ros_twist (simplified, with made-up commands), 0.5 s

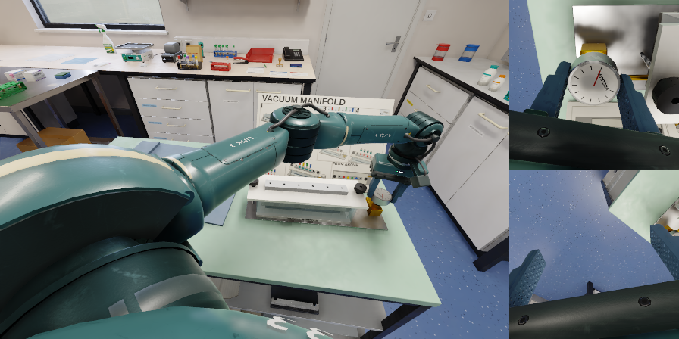R 397 -126 442, 0 0 -100, 0 100 0, 110. L 622 118 82, 0 0 -100, -47 88 0, 49. Base. Head 47 40. Camera 87 62 515, 52 56 -64, 74 -68 0

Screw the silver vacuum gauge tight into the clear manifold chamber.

right_twist: {linear: {x: 0.000, y: 0.000, z: 0.000}, angular: {x: 0.00, y: 0.00, z: 0.00}}
right_gripper: {position: 0.110}
left_twist: {linear: {x: 0.000, y: 0.001, z: 0.000}, angular: {x: 0.00, y: 0.00, z: -1.38}}
left_gripper: {position: 0.039}
cmd_vel: {linear: {x: 0.000, y: 0.000}, angular: {z: 0.000}}
head: {pan: 0.00, tilt: 0.00}
